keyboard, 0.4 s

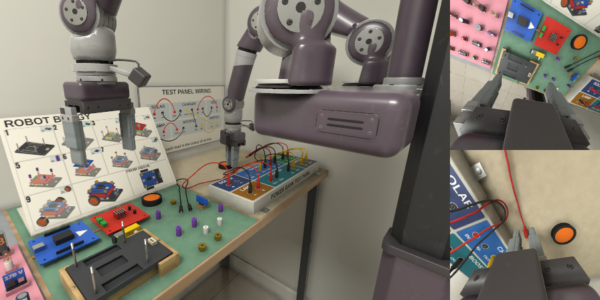R 29 301 887, 0 100 0, -62 0 79, 19. L -221 125 437, -1 100 0, 47 0 88, 94. Base. Camera 358, 0 27 96, 100 -1 0

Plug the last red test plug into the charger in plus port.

R> d1 f4 w1
